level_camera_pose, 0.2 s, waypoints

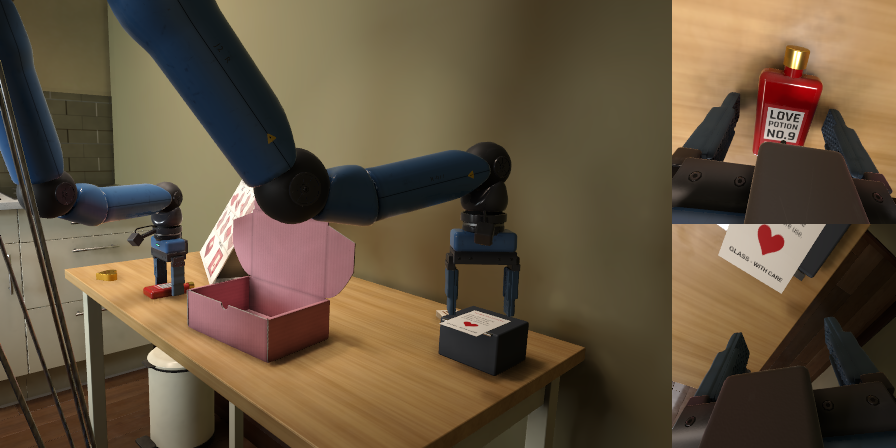R 239 254 779, 3 100 -3, 100 -3 -8, 80. L -407 369 1226, 1 100 1, 67 0 -74, 86. Base. Camera 390, 0 16 99, 100 -3 0
R560564445503600497600497492080 L398592557501600501567500426086 B500500500

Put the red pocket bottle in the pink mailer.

L398592556501600501567500426052
